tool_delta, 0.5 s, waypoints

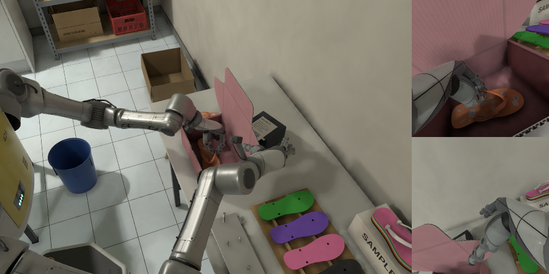R 173 800 700, -3 50 87, 100 0 4, 104, tips 9 -10 133, 26 112 135, 6 113 135, -10 44 71. L 34 1030 863, 9 96 -27, -95 0 -31, 0, tips 18 -44 133, 25 -55 135, 7 -55 134, -11 -46 60. Base. Camera 1063, 0 74 67, 100 0 0

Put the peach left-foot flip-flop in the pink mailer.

R500500500t500500500m500500500r500500500 L500500500500500500511t498510501i500489501m500489501r500502504 B500500500
